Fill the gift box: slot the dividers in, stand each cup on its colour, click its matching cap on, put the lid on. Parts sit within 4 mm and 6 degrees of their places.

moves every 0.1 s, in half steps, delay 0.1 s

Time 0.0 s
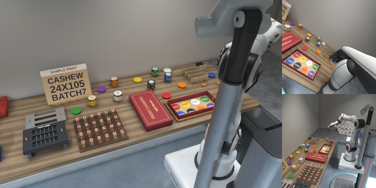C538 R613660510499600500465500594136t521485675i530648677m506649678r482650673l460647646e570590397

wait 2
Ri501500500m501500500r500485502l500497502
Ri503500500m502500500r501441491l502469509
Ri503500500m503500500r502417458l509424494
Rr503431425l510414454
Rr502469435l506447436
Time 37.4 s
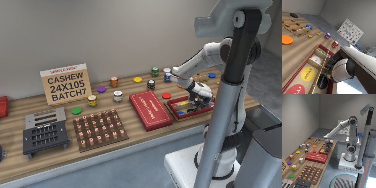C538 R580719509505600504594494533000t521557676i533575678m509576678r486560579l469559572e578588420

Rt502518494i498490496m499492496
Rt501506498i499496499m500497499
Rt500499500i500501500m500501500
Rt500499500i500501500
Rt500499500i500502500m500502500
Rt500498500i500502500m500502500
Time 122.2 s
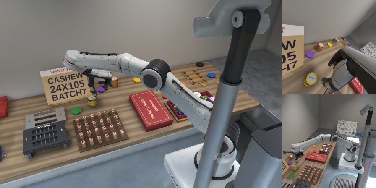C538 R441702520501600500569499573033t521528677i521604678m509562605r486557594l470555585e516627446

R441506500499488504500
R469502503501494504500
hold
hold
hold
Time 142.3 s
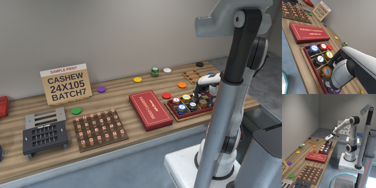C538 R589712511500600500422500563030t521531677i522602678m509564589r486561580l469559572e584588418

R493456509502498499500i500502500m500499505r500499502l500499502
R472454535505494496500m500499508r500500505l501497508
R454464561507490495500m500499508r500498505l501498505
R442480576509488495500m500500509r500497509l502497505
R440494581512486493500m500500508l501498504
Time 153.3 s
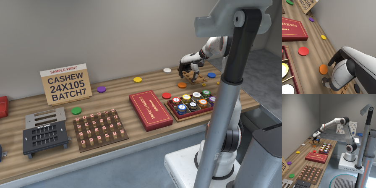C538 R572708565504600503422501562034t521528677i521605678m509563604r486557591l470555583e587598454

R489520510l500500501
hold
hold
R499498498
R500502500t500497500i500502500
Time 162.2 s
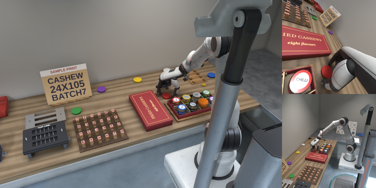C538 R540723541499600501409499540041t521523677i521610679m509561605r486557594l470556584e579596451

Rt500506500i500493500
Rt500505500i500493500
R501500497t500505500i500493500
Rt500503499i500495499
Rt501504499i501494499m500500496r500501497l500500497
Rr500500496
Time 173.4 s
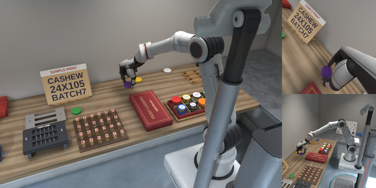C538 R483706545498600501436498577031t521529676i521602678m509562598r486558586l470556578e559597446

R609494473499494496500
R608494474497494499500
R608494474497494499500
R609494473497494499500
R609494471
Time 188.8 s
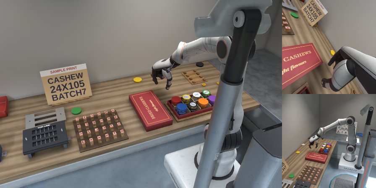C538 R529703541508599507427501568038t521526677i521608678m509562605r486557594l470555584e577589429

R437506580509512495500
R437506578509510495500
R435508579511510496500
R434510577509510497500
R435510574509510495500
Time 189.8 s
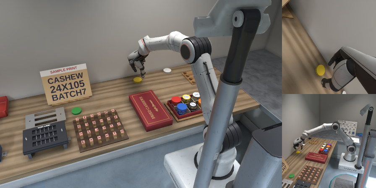C538 R496710581520597514441501580038t521526677i521608678m509562605r486557594l470555584e554609464

R499506504
hold
R504500499503500501500
hold
hold
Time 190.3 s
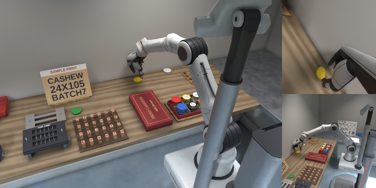C538 R494713583520597515441499581038t521526677i521608678m509562605r486557594l470555584e552611466

hold
hold
R504496499
hold
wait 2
R501510497t500496500i500503500
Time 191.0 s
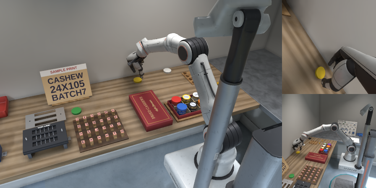C538 R494713584520597516441499581038t521526677i521608678m509562605r486557594l470555584e553611466

R501524497
R499536498499500498500i500503500
R499538498
R501532497
R503524497
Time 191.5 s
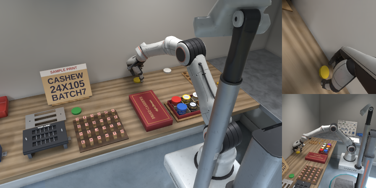C538 R494721583521597515441500581043t521522677i521611678m509562605r486557594l470555584e551614468

R502510499
R502502499
R502500499
hold
Rt500505500i500498500
Rt500507500i500495500
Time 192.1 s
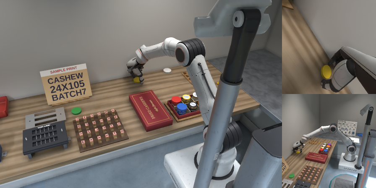C538 R494723583520597516441499581043t521522677i521610678m509562605r486557594l470555584e551615468

R502500499500502500500
Rt500505500i500495500
Rt501505500i500495500
Rt501505500i500495500
Rt501505500i500495500
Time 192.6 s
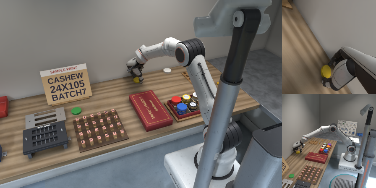C538 R494723583521597516442499581033t521529677i521605678m509562605r486557594l470555584e551615468

Rt500501500i500498500
Rt501504499i501496499m500500498r500501498l501500498
Rm500500496r500500496l501501496
R503496497t501505499i501495499m500500495r500500496
R507474495500498500500m500500495r500500496l500501497
R514448493500496500500
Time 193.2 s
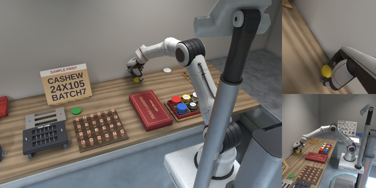C538 R494723583521597515441500581031t521531676i522603678m509562600r486557590l470556581e551614468

R535430479500494500500m500500498r500501497l500500498
R557432464500492500500
R575450454498492501500
R585472446498490501500
R587488441498490501500
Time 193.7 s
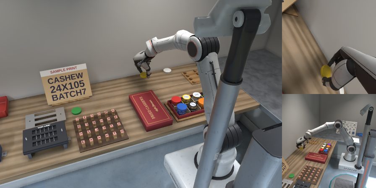C538 R508707575519597518436499577031t521531676i522603678m509562598r486558586l470557578e560603458

R588492438497490499500
R587494435497488499500
R584494432496488499500
R580494427496488499500
R577496425497488499500
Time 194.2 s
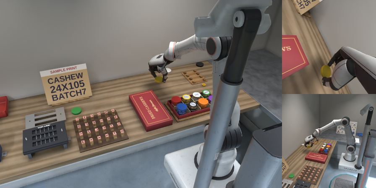C538 R531705558517596520428498569031t521531676i522603678m509562598r486558586l470557578e573593441

R576496422497488499500
R574496422497488499500
R574498422496488499500
R572498423496490499500
R570498424497492499500
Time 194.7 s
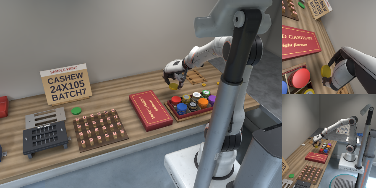C538 R551704537515596522420498560031t521531676i522603678m509562598r486558586l470557578e581588421

R568500424497492497500
R557506439495494498500
R542510457
R522508477
hold
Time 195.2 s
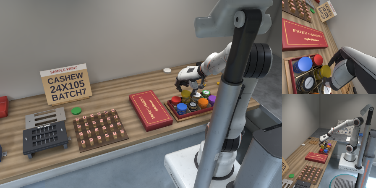C538 R566705522514596523417498556031t521531676i522603678m509562598r486558586l470557578e581588405

hold
hold
hold
hold
hold
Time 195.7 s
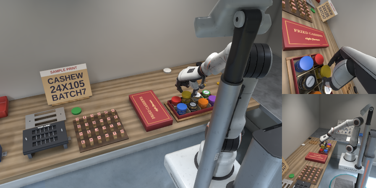C538 R566705521514597521417500556031t521531676i522603678m509562598r486558586l470557578e581588405

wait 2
R503512501500498500500
R503524503
R503526503
R503520501
R502510499
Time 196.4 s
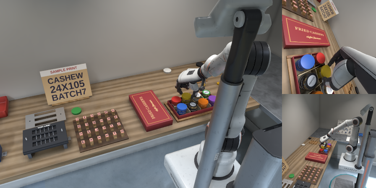C538 R566709522514597521417500556031t521531676i522603678m509562598r486558586l470557578e581588409

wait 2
R499500498t500502500i500498500
Rt500499500i500499500
Ri500501500
Rt500498500i500502500
R500496500t500498500i500503500
R498490501t500498500i500503500
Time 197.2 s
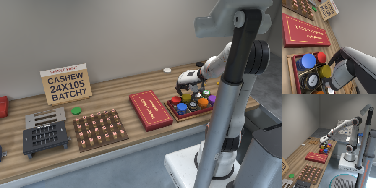C538 R566710522514597522417500556033t521529677i522605678m509562598r486558586l470557578e581588409

R487474498t500497500i500501500m500500502r500500502l500500502
R470460494i500501500m500500505r500500503
R438468493m500500506r500498504l500500502
R407484491m500500505r499500503l500500502
R394496489r499500503l500500502
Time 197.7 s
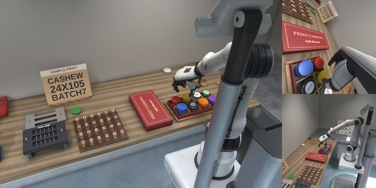C538 R559704521514597522417500556037t521526677i521607678m509562602r486557589l469557580e582588404

R392498488503502501500r500500503l500500502
R391498486l501500502
R391498486m499500501
R398500488501502502500l501499501
R400500489l500499501
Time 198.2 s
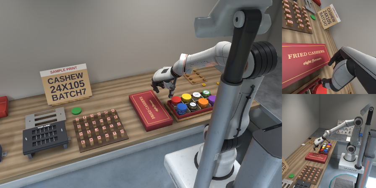C538 R529703518516596522418500557038t521526677i521607678m509562605r486557593l470556583e584588407

R405498490
R407498489
R404500488501502504500
R400500487
R396500489
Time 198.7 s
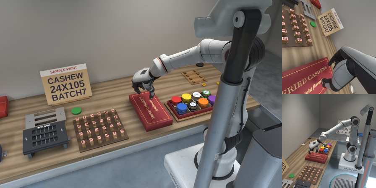C538 R503704515516596522419500558038t521526677i522608678m508562605r486557593l469555584e578588416

R396500489501502502500
R393502487
R393500487
R392500488501502502500
R392498490
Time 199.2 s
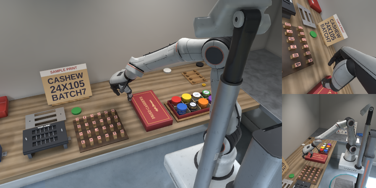C538 R473704511516596521420500560038t521526677i522608678m508562605r486557593l469555584e564590426

R394500489
R394498489501500504500
R394498489501502504500
R394498489
R394500489
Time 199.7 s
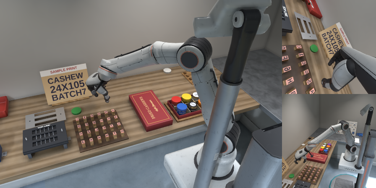C538 R443704508516596521421500561038t521526677i522608678m508562605r486557593l469555584e545598433

R394500489501500504500
R396506489501502504500
R403514490
R429530492501500502500
R464542496
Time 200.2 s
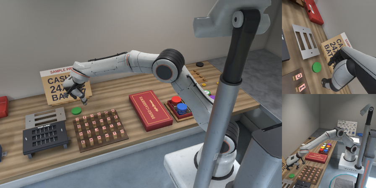C538 R413706504517596520422500563038t521526677i522608678m508562605r486557593l469555584e524613437

R489534500
R501512502
hold
hold
hold
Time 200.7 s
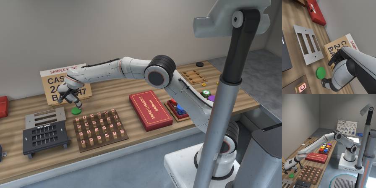C538 R408713504516597521422499562038t521526677i522608678m508562605r486557593l469555584e519618438

hold
hold
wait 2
R504510499t501496500i500503500
R504522501
R504534501498500501500t500497500
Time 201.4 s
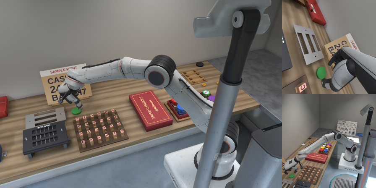C538 R408715504516597521422499562040t521524677i522609678m508562605r486557593l469555584e519618438

R502534499
R502530499
R502522499
R504510499
hold
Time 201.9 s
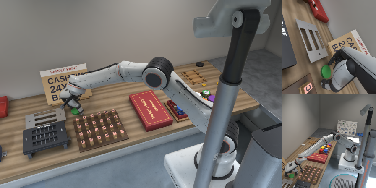C538 R408723504516597520422500562043t521522677i522610678m508562606r486557593l469555584e517621439

Ri500501500
hold
Rt500504500i500498500
R502498499500502500500t500506500i500495500
hold
Rt501505500i500495500
Rt501505500i500496500
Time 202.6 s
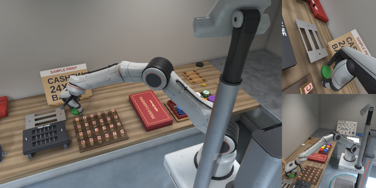C538 R408723504516597520422500563035t521528677i522607678m508562605r486557593l469555584e517621439

Rt500504500i500496500
Rt500504500i500496500
Rt500500499i500495500
Rt501503499i500497499m500500499r500501499l501500499
Rm501500496r500501497l501501497
R504494499t500504500m501500495r500500496l501501496
R508470499i500497500m500500495r500500496
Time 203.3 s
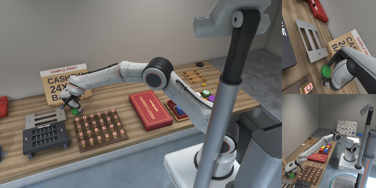C538 R408723504516597520422499563031t522530676i522604678m509562604r486557592l470556583e517621439

R518442502500498500500m500500496r499501496l500500497
R544428505
R572434510500498500500m500500498
R594454513
R605476513499498498500
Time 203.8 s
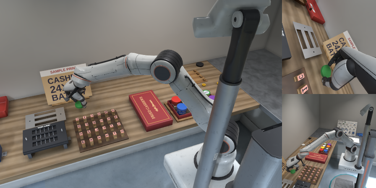C538 R418710505515597521421499562031t521531677i521604678m509562598r486558587l469557579e527611437

R607490515499498498500
R609492514499498498500
R609494514
R611494513497498499500
R609494514
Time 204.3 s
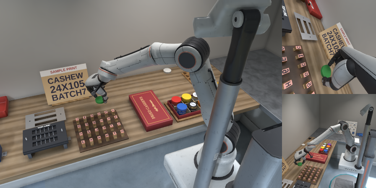C538 R446706510514597521420498560031t521531677i521604678m509562597r486558587l469557579e547597433

R609494514499498498500
R609494514
R610494516499498498500
R607494515499496498500
R607494515
